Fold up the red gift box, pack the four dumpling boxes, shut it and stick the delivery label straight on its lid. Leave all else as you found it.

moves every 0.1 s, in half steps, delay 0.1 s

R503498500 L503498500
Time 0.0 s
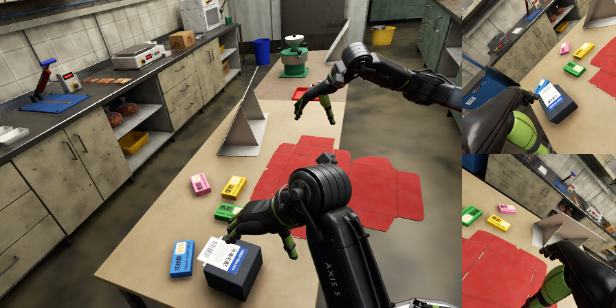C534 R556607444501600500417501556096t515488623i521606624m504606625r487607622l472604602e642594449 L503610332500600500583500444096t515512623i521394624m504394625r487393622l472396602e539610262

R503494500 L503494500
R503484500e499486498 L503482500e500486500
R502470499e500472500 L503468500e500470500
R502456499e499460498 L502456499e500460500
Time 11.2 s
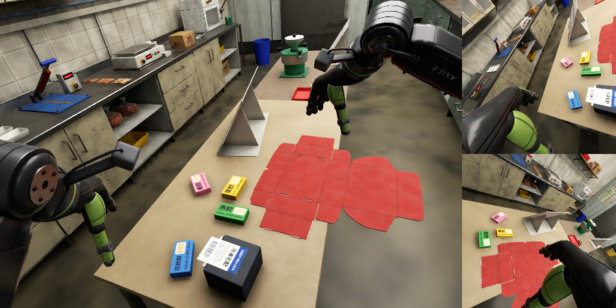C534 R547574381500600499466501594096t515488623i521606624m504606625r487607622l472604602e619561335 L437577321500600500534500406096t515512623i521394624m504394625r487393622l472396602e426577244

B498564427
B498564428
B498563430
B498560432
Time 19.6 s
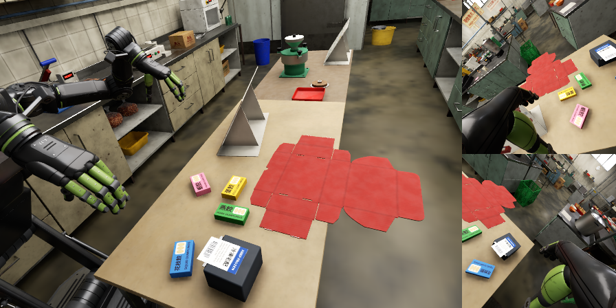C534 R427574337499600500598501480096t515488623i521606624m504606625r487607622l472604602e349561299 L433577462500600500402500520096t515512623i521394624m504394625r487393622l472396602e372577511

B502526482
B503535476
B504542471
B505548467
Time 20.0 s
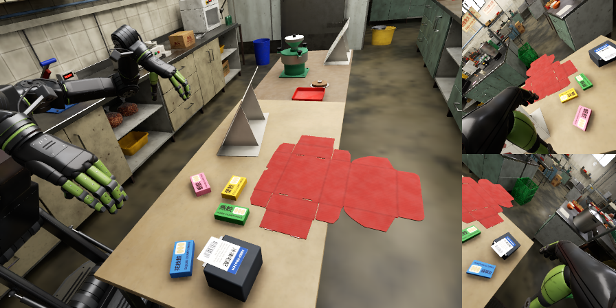C534 R426574339499600500597501475096t515488623i521606624m504606625r487607622l472604602e347561307 L438577463500600500403500525096t515512623i521394624m504394625r487393622l472396602e380577518

B506553463
B507556460
B508559458
B508561457
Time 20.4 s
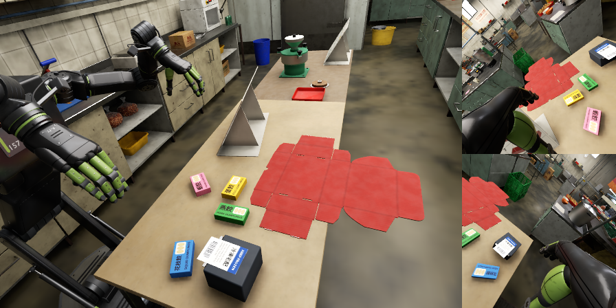C534 R425574347499600500594501465096t515488623i521606624m504606625r487607622l472604602e343561323 L451577469500600500406500535096t515512623i521394624m504394625r487393622l472396602e399577528

B507561458
B507559459
B507556461
B506552463
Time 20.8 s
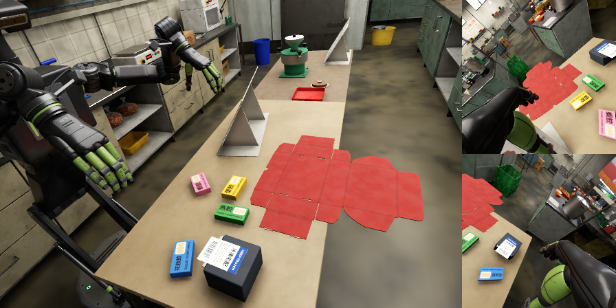C534 R425574355499600500589501454096t515488623i521606624m504606625r487607622l472604602e340561342 L465577473500600500411500546096t515512623i521394624m504394625r487393622l472396602e423577539

B505546467
B504540471
B503534477
B503526482
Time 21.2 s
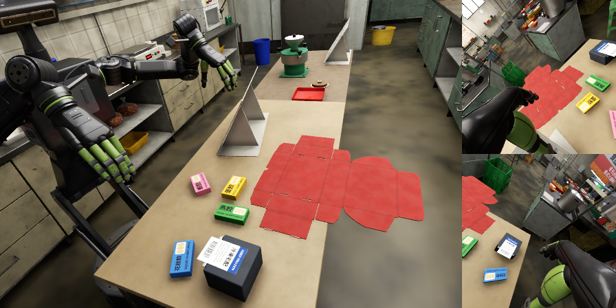C534 R426574362499600500583501444096t515488623i521606624m504606625r487607622l472604602e339561357 L479577475500600500417500556096t515512623i521394624m504394625r487393622l472396602e442577544

B502517488
B501508494
hold
hold
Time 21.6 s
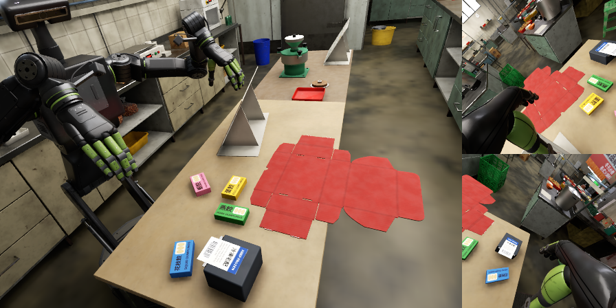C534 R427574365499600500581501441096t515488623i521606624m504606625r487607622l472604602e340561363 L484577476500600500419500559096t515512623i521394624m504394625r487393622l472396602e450577546

hold
hold
hold
hold
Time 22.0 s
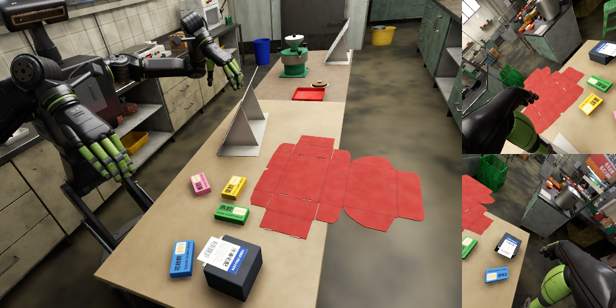C534 R426574364499600501581501441096t515488623i521606624m504606625r487607622l472604602e340561363 L483577475500600500419500559096t515512623i521394624m504394625r487393622l472396602e449577546

hold
hold
hold
B502502499
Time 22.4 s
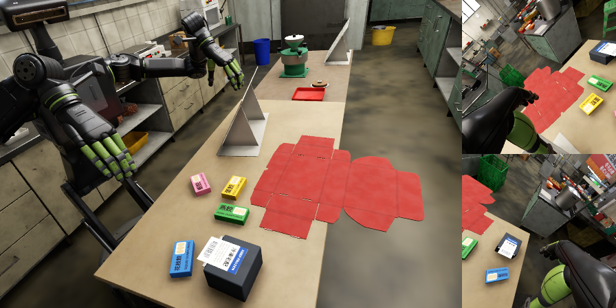C534 R426574364499600500581501441096t515488623i521606624m504606625r487607622l472604602e340561363 L484577475500600500419500559096t515512623i521394624m504394625r487393622l472396602e449577546

B507508496
B514515493
B520522490
B526528487
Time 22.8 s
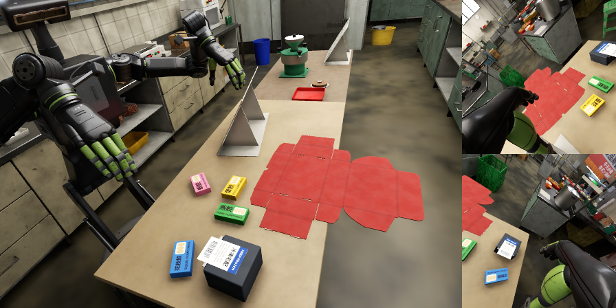C534 R428574364500600501580501440096t515488623i521606624m504606625r487607622l472604602e343561364 L486576474501600500420501560096t515512623i521394624m504394625r487393622l472396602e454577546

B532534484
B537539481
B541543479
B544546478
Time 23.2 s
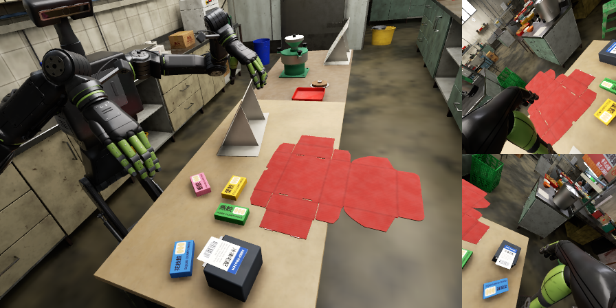C534 R442574363499600501577501436096t515488623i521606624m504606625r487607622l472604602e357561367 L506577471500600500423500564096t515512623i521394624m504394625r487393622l472396602e476577543

B546548477
B547550476
B547550476
B546549476
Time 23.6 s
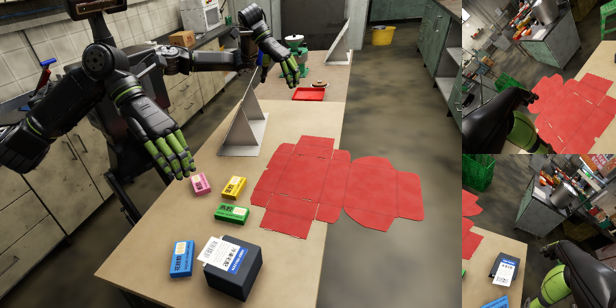C534 R459574361499600501573501432096t515488623i521606624m504606625r487607622l472604602e376561371 L529577464500600500427500568096t515512623i521394624m504394625r487393622l472396602e508577538

B545547477
B542544479
B539541481
B534536482
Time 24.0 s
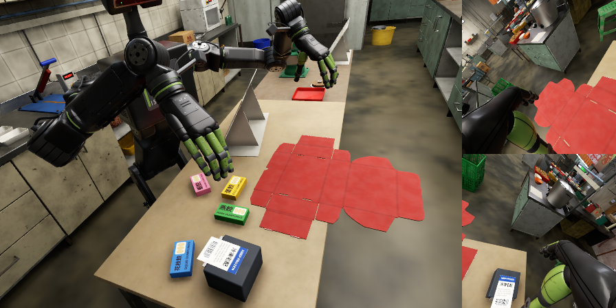C534 R481574357499600501568501426096t515488623i521606624m504606625r487607622l472604602e396561373 L559577455500600500432500574096t515512623i521394624m504394625r487393622l472396602e539577531

B529531485
B523525488
B517519491
B511511494
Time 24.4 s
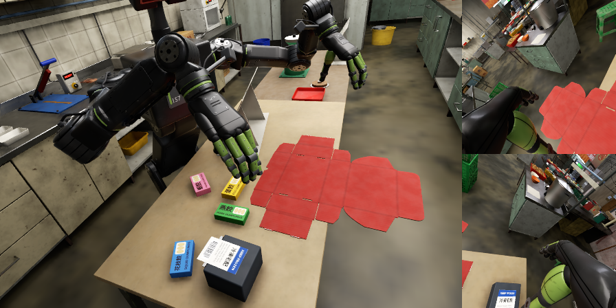C534 R494574354499600501564501423096t515488623i521606624m504606625r487607622l472604602e409561373 L576577448500600500436500577096t515512623i521394624m504394625r487393622l472396602e560577525

hold
hold
hold
hold
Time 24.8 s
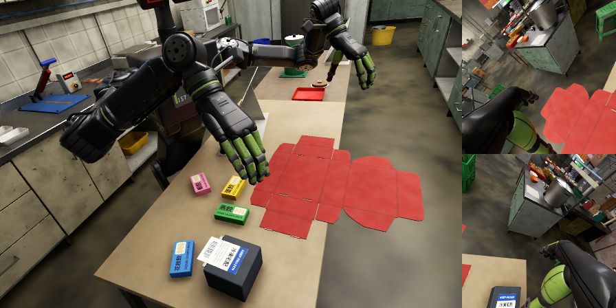C534 R496574353499600501563501423096t515488623i521606624m504606625r487607622l472604602e412561373 L580577446500600500437500577096t515512623i521394624m504394625r487393622l472396602e564577523

hold
hold
hold
hold
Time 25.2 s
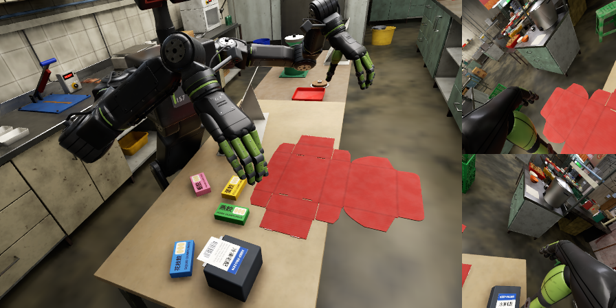C534 R496574353499600501563501423096t515488623i521606624m504606625r487607622l472604602e412561373 L579577446500600500437500577096t515512623i521394624m504394625r487393622l472396602e564577523

hold
hold
hold
Le503484513
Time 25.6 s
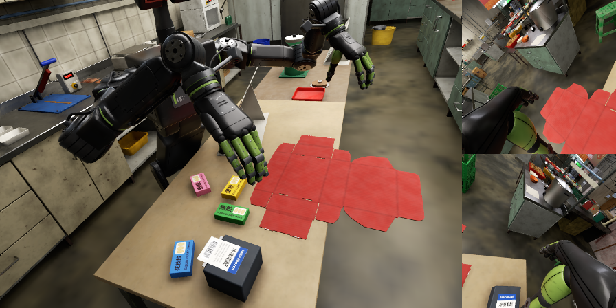C534 R496574353499600501563501423096t515488623i521606624m504606625r487607622l472604602e412561373 L579577446500600500437500577096t515512623i521394624m504394625r487393622l472396602e564577523

Le505464529
Le504456532
Le502460526
Le501462524
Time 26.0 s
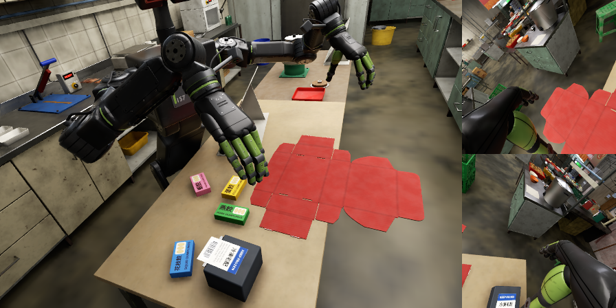C534 R496574353499600501563501423096t515488623i521606624m504606625r487607622l472604602e412561373 L579577446500600500437500577096t515512623i521394624m504394625r487393622l472396602e565571528

Le500462523
Re504500502 Le499462518
L497496500
hold
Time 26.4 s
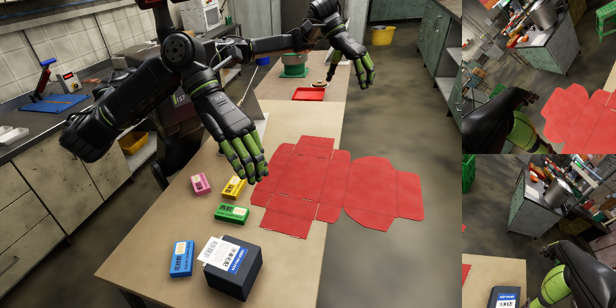C534 R496574353499600501563501423096t515488623i521606624m504606625r487607622l472604602e412561373 L579577446500600500437500577096t515512623i521394624m504394625r487393622l472396602e565563533

Re502502499 Le495456516
Le493440523
hold
Le498490501
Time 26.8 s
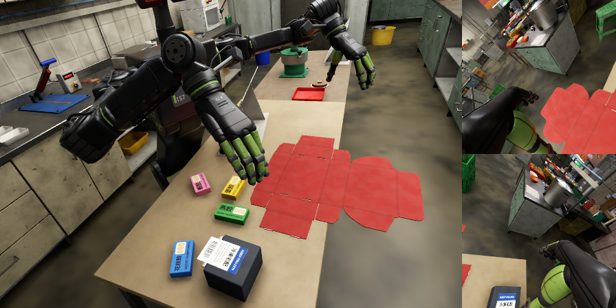C534 R496574353499600501563501423096t515488623i521606624m504606625r487607622l472604602e412561373 L579577446500600500437500577096t515512623i521394624m504394625r487393622l472396602e564555537

hold
hold
L498498501
hold
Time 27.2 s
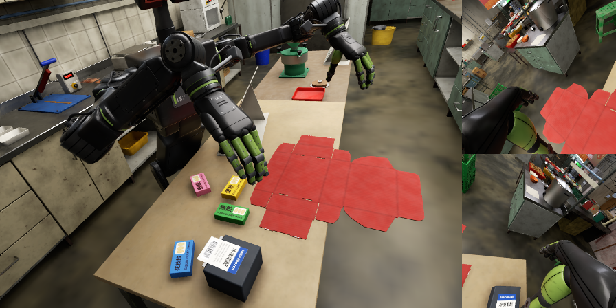C534 R496574353499600501563501423096t515488623i521606624m504606625r487607622l472604602e413561373 L579577446500600500437500577096t515512623i521394624m504394625r487393622l472396602e564554537

Lm500501500
Li498500500m500515500r500508501l500501501
Li496500500m500547485r500538496l502520507
Li495500500m501555465r502563471l505552498
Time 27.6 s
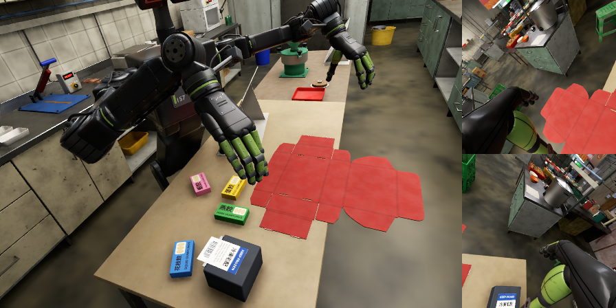C534 R496574353499600501563501423096t515488623i521606624m504606625r487607622l472604602e413561373 L579577446500600499437500577096t515512623i520394624m504403625r487398622l472397603e564554537

Lm502543453r502554450l507563471
Li498500500m502518464r503528451l505542452
hold
Lm501501494l501500484
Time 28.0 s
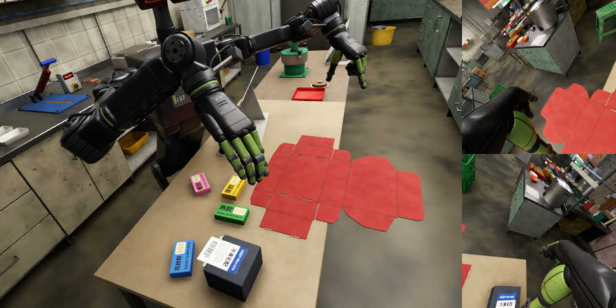C534 R496574353499600501563501423096t515488623i521606624m504606625r487607622l472604602e413561373 L579577446500600500437500577072t515512623i516396624m506455580r490460576l479462579e564554537

Lr500499497l501500498
R498500501 Lr500500498l500500498
R505502506503500498500 Lr500500499
R514508515507500492500e506502501
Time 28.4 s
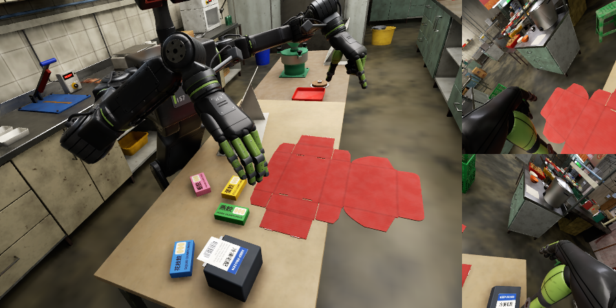C534 R496574353499600501563501423096t515488623i521606624m504606625r487607622l472604602e413561373 L579577446500600500437500577072t515512623i516395624m507456575r490460566l479461561e564554537

R522516526512500489500e502506499 Ll500500499
R532524539518500484500e506514501
R543530550525500481500e508520501 L497498502502500499500
R550532562532502476500e510524503 Le500498497
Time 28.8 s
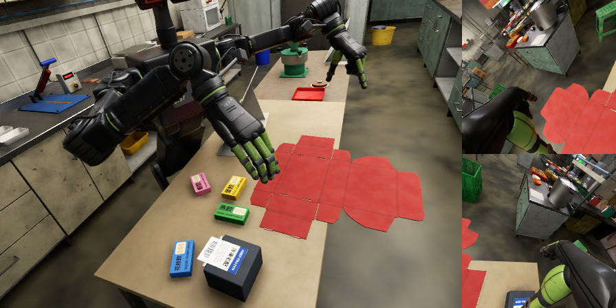C534 R503579360509599512563504423096t515488623i521606624m504606625r487607622l472604602e413563373 L579577446500600500437500577072t515512623i516395624m507456574r490460566l478461560e564554537

R555536576541504474500e508534504 L497498500
R558532589551504471500e511534504
R558534602559506472500e509540506
R553528613569510472500e510544507
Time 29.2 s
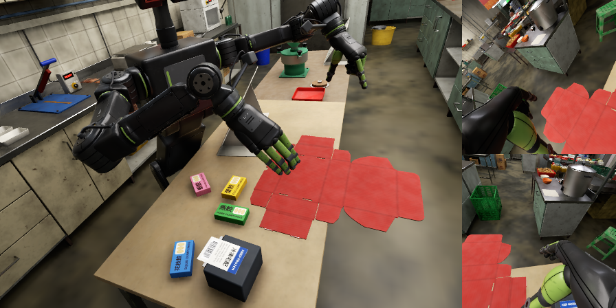C534 R516586379528586543563517424096t515488623i521606624m504606625r487607622l472604602e415569374 L579577446500600500437500577072t515512623i516395624m507456574r490460566l478461560e564553537

R549518621580512476500e509544508
R543512623591516481500e508550511
R537500620600518486500e508554514
R529490617608518493500e508556517
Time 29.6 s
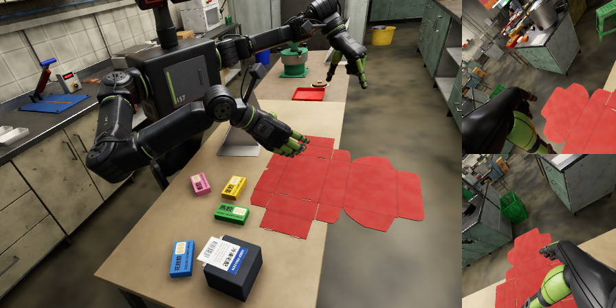C534 R528588406546541579560551439096t515488623i521606624m504606625r487607622l472604602e417579376 L579577446500600500437500577072t515512623i516395624m507456574r490460566l478461560e564554537

R520484605615520503500e507558520
R514478590623520509500e504558522
R510476573628520516500e504558525
R508482554632518525500e503560528
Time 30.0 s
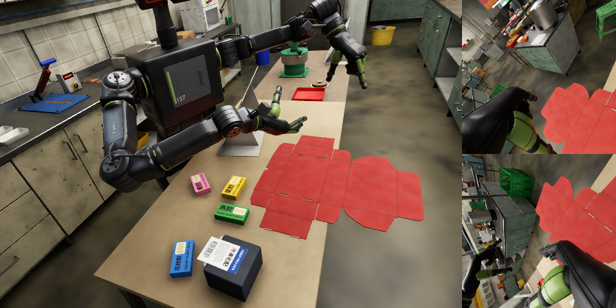C534 R534582428559470575552585493096t515488623i521606624m504606625r487607622l472604602e419591380 L579577446500600500437500577072t515512623i516395624m507456574r490460566l478461560e564553537

R505490539634514531500e501560532
R504502525635512535500
R502514516633510539500
R502532509633508542500
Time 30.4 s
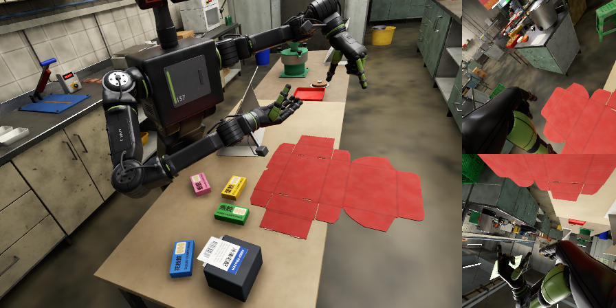C534 R537580433578439515535562570096t515488623i521606624m504606625r487607622l472604602e419603386 L579577446500600500437500577072t515512623i516395624m507456574r490460566l478461560e564553537

R498544507630508542500
R493556508627508541500e492554542
R491566512622508541500e492548539
R486572518615508538500e492542539
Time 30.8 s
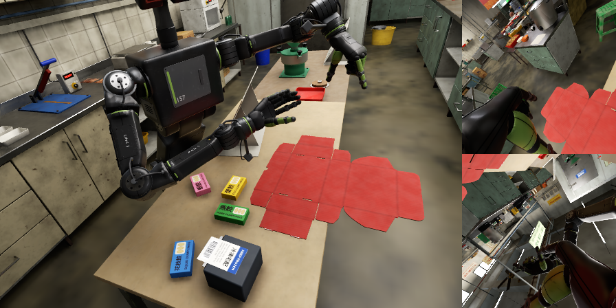C534 R537592433592480465533487594096t515488623i521606624m504606625r487607622l472604602e417614394 L579577446500600500437500577072t515512623i516395624m507456574r490460566l478461560e564553537

R483574523608508539500e489538538
R479574529601510536500e491534537
R475572534591510534500e491530534
R474566535581510531500e490526530
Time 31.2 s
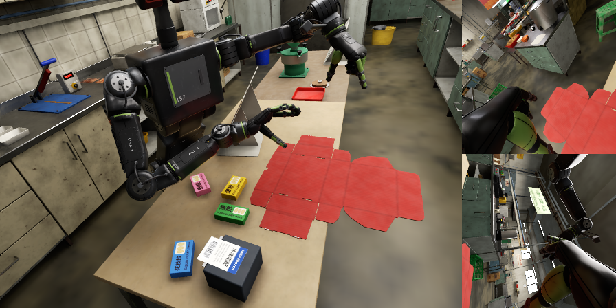C534 R534609438588530463548439563096t515488623i521606624m504606625r487607622l472604602e415623402 L579577446500600500437500577072t515512623i516395624m507456574r490460566l478461560e564553537

R474556535572510528500e493522528
R473548533561512527500e494518525
R474542532550510522500e496514521
R478534527542508518500e495512516
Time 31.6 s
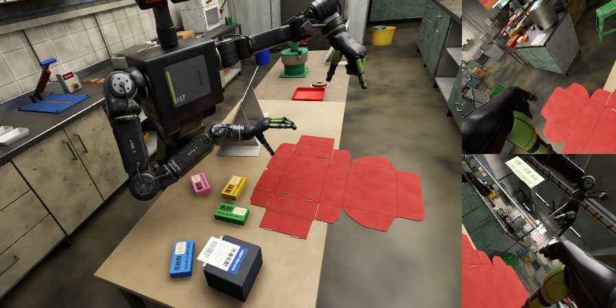C534 R528625447573567486568429516096t515488623i521606624m504606625r487607622l472604602e413628409 L579577446500600500437500577072t515512623i516395624m507456574r490460566l478461560e564553537

R481524522531506514500e497510512
R487514515520504510500e499506508
R492506509512502506500e501502504
R497500502504502502500e501500502
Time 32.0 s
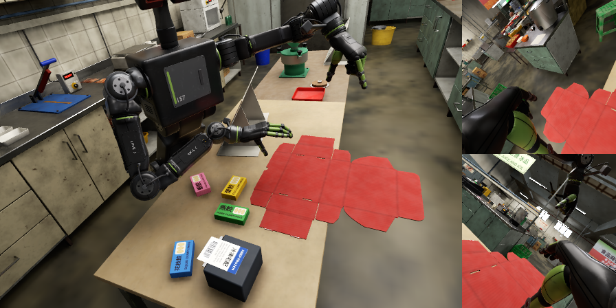C534 R524630452566575498575434498096t515488623i521606624m504606625r487607622l472604602e412630412 L579577446500600500437500577072t515512623i516395624m507456574r490460566l478461560e564554537

R497498500
hold
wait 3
R497496500
R494496499
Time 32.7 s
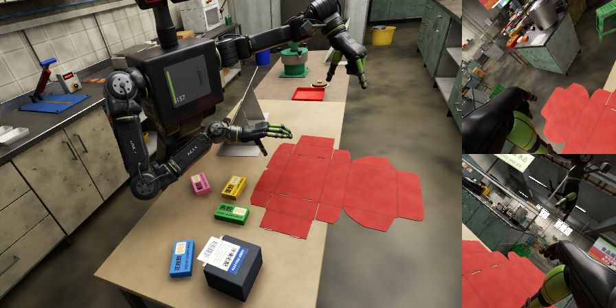C534 R524630452566576498575434498096t515488623i521606624m504606625r487607622l472604602e412630412 L579577446500600500437500577072t515512623i516395624m507456574r490460566l478461560e564553537

hold
hold
R498500501t500501500i500499500m500499500r500499500l500499500 L500502500t500499500i500501500
R498508501t500512501i500488501m500488500r500488500l500491505 L520536500500490500500t500488501i500511501
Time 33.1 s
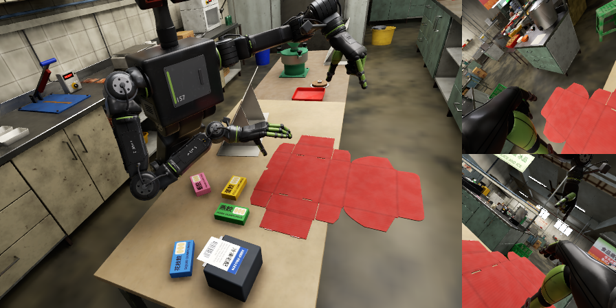C534 R524630452566575498575434498096t515488623i521606624m504606625r487607622l472604602e412630412 L579577446500600500437500577072t515512623i516395624m507456574r490460566l478461560e564553537

R498518501t500511501i500487501 L540572500501480502500
R497524500t500515501i500487501m500488500r500489500 L550590500500474503500t500487499i499515495
R497524500t500513500i500488500m500488500r500488500l501490504 L552590498500474503500t500489494i500514488
R497524500t500513500i500489500m500488500r500488500l501489502 L550590500501474502500t500487486i500515483
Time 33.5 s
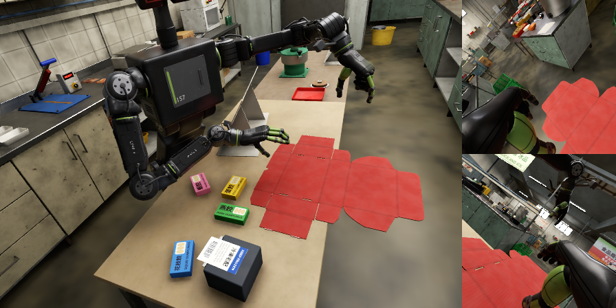C534 R524634452566576498575434498078t515500624i521592625m504594625r488595622l472596607e410631413 L587590446499600501427499569053t515500624i515408624m507456574r490460566l478461560e564558537

R496524501t500512500i500490500m500488500r500488500l500488502 L550588500500474500500t501488485i501510488e502520483
R497524500t500512500i500489500m500488500r500488500l500489500 L550588500500476500500t500495491i501503494
R497524500t500510500i500488500m500488500r500488500l500489500 L550588500501476502500t500499497i500499500
R497524500t500509500i500487500m500488500r500488500l500489500 L550590500501474502500t498497497i500500499
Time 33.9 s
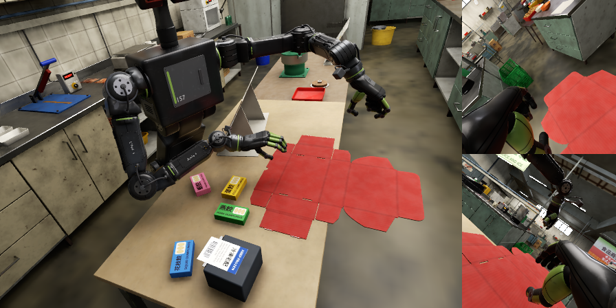C534 R524640452566575498575434498045t515517625i521577626m504578625r488578622l472580609e408633416 L600613446496600501415496552031t516485609i516423608m507456574r490460566l478461560e565563534

R497524500t500509500i500487500m500488500r500488500l500489500 L552588498500474500500t500497497
R497524500t500510500i500487500m500488500r500488500l500489500 L550588500500474500500
R498524501t500510500i500493500m500489500r500489500l500489500 L550590500501474502500i500501500e500530450
R498522501t500510500i500494500m500494500r500494500l500494500 L550590500501476502500t501500500
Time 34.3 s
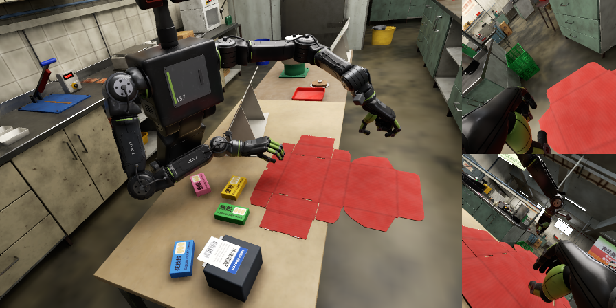C534 R524646452565576498576434498018t515528625i521561626m504563626r488563622l472566610e406634418 L612633446494600501406494534028t515483606i516423607m507456574r490460566l478461560e565570526

R497522500t500504500m500496500r500496500l500496500 L550588497500476500500
R497522500t500502500m500499500 L549588498500474500500
R497522500t500504498i500497498m500498499 L546582498501476502500
R498512501t500502500i500500499m500499500 L529548498500484500500
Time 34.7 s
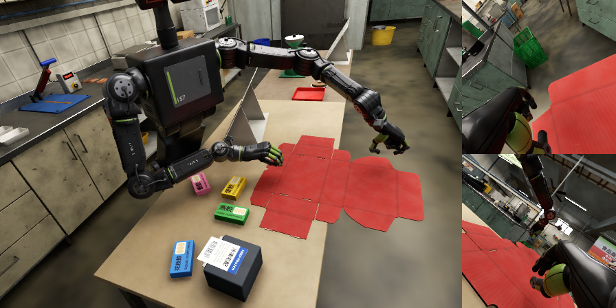C534 R524651452566576498575434498007t515535625i521557626m504558626r488557622l472560610e404636421 L624653445492600501402492516028t516483606i516424607m507456574r490460566l478461560e563579513

Ri500501500 L507514500
R497498502
Re504496492
R497498500
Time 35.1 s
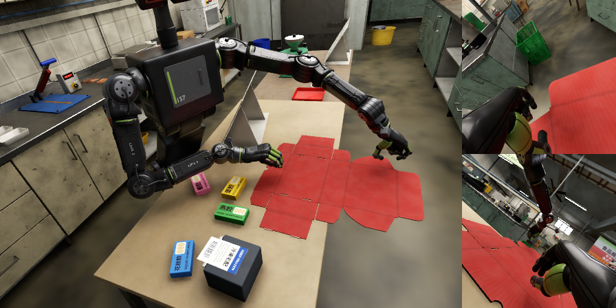C534 R524653452566575498575434498005t515537625i521557625m504557626r488557622l472560610e403636422 L626658445492600500401492511028t516483606i516424607m507456574r490460566l478461560e561583506

hold
hold
hold
L496494501
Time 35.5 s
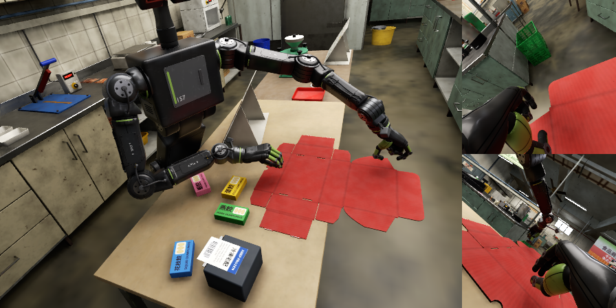C534 R524653452566575498575434497005t515537625i521557626m504557626r488557622l472560610e404636421 L626658445492600501401492512028t516483606i516424607m507456574r490460566l478461560e561583506

L496492501
L496492501
hold
hold
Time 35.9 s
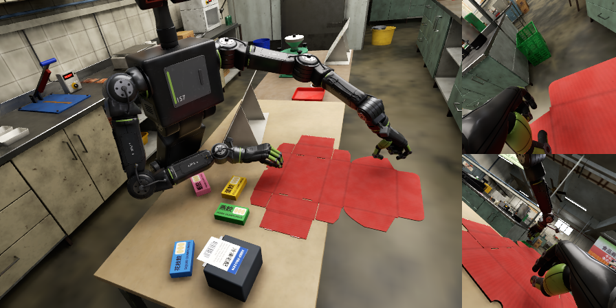C534 R524653452566575498575434498005t515537625i521557626m504557626r488557622l472560610e404636421 L626657445492600501401492512028t516483606i516424607m507456574r490460566l478461560e561583507

R500512503 L497504502
R499526506 L498512504
R499530506 L496516505
R498528504 L496516505
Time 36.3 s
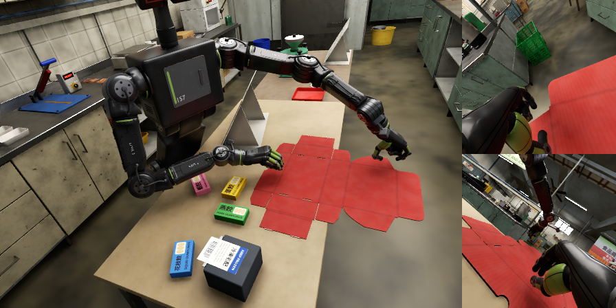C534 R524656452566575498575434498005t515537625i521557626m504557626r488557622l472560610e403636423 L626659446492600501401492512028t516483606i516424607m507456574r490460566l478461560e561584507

R498522501 L498516504
R498516501 L498516504
R497510500 L496516505
R497510500 L496516505
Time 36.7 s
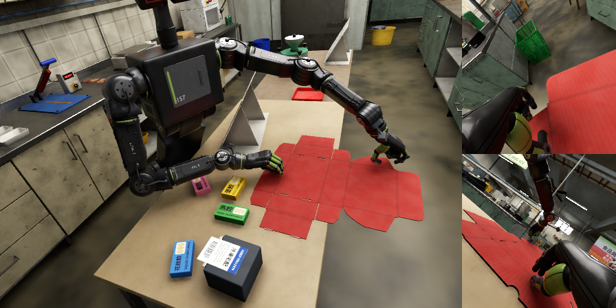C534 R524661453566575498575434498004t515538624i521557626m504557626r488557622l472560610e402638427 L626664447492600501401492512028t516483606i516424607m507456574r490460566l478461560e560586506

R497514500 L496514505
R498516501t499496501 L498516504
R500518500t499493502 L499516506
R499518498t500490503 L499516506
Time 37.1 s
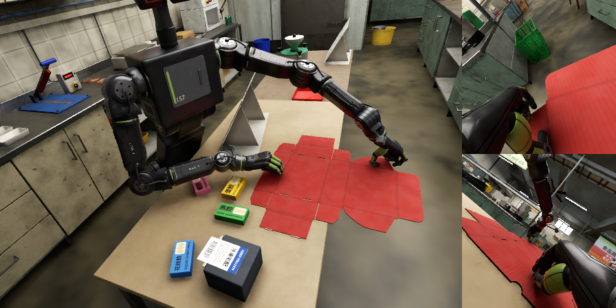C534 R524663453566575498575434498000t515544622i521557626m504557626r488557622l472560610e402638429 L626668448492600501401492512028t516483606i516424607m507456574r490460566l478461560e559588505

Rt500487504
R499514498t500484504
Rt500482505
Rt500480505
Rt500478506
Rt500476506
